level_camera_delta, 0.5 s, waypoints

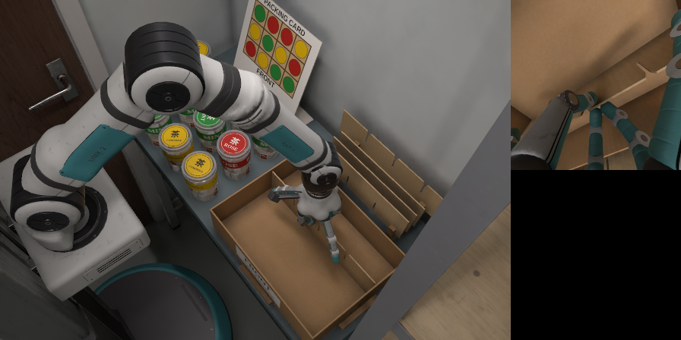R 123 1048 501, 4 100 0, 80 -3 60, 10, tips 0 -11 147, 111 -36 129, 8 12 146, -8 12 146, -111 -36 129. Base. Camera 1155, -2 85 52, 100 2 0

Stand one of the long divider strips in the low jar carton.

R489500515500500500499t500501500i500500500m500500501r500500500l500500500 B500500500
